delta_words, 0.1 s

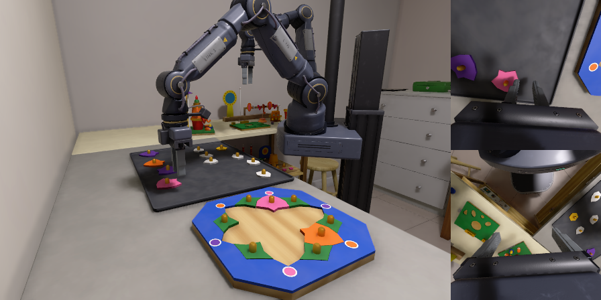R 108 23 1301, 0 100 0, -30 0 -95, 110. L -131 239 661, 0 100 0, 47 0 -88, 28. Base. Camera 304, -1 27 96, 100 2 0

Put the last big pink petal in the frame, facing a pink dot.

R tipaway 0 L left 29 down 4 away 24 ccw 3 B500500500
